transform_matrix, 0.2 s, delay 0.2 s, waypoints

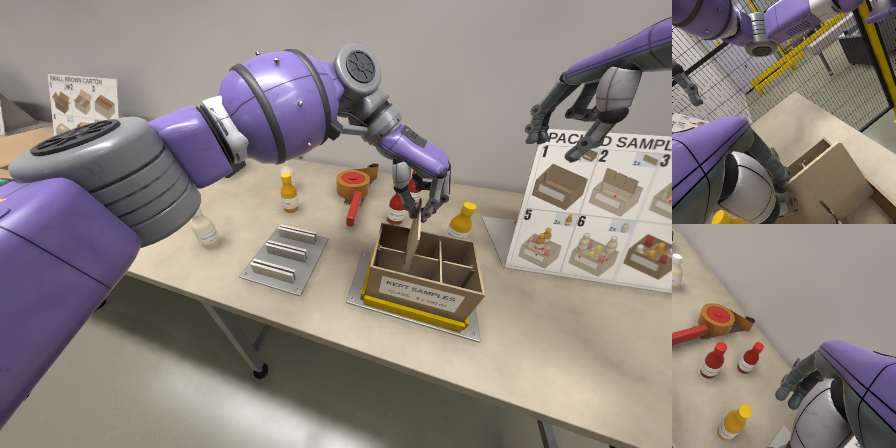R 460 -368 293, 0 0 -100, 100 -3 0, 46, tips 15 16 124, 24 78 125, 6 77 125, -10 40 66. L 460 -185 185, -10 -14 -98, 52 83 -17, 0, tips 16 -43 123, 21 -57 126, 4 -55 126, -10 -41 66. Base. Head -7 41. Camera 182 -11 418, 75 -10 -66, -13 -99 0
right matrix: 0.026 1.000 0.001 0.460 1.000 -0.026 0.003 -0.368 0.003 0.001 -1.000 0.293; gripper: 0.046; thumb: 0.015 0.016 0.124; index: 0.024 0.078 0.125; middle: 0.006 0.077 0.125; ring: -0.010 0.040 0.066
left matrix: -0.846 0.524 -0.100 0.460 0.534 0.834 -0.143 -0.185 0.008 -0.174 -0.985 0.185; gripper: 0.000; thumb: 0.016 -0.043 0.123; index: 0.021 -0.057 0.126; middle: 0.004 -0.055 0.126; ring: -0.010 -0.041 0.066
base: 0.000 0.000 0.000
head: -0.129 0.720

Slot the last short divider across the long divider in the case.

right matrix: 0.026 1.000 0.001 0.460 1.000 -0.026 0.002 -0.368 0.002 0.001 -1.000 0.293; ring: -0.010 0.040 0.067
left matrix: -0.845 0.525 -0.101 0.459 0.535 0.833 -0.143 -0.185 0.009 -0.175 -0.984 0.150; thumb: 0.015 -0.053 0.120; index: 0.021 -0.051 0.124; middle: 0.004 -0.050 0.123
base: 0.000 0.000 0.001
